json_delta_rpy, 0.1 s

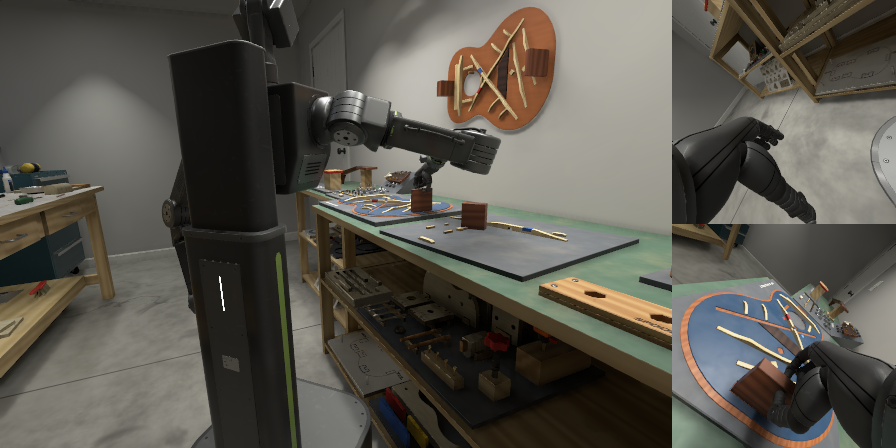R 553 -279 868, 2 2 -100, 69 73 3, 8, tips 15 24 90, 15 52 92, 6 37 53, -8 35 47, -18 35 43. L 128 288 436, 6 5 -100, -98 -21 -7, 81, tips 13 10 103, 18 -89 104, 3 -90 105, -11 -90 102, -24 -88 86. Base. Camera -663 -513 1035, 88 42 -22, 42 -91 -5

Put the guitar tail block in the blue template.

{"right": {"grip": 0.15, "index": {"index_x": 0.0, "index_y": 1.3, "index_z": -0.1}}}
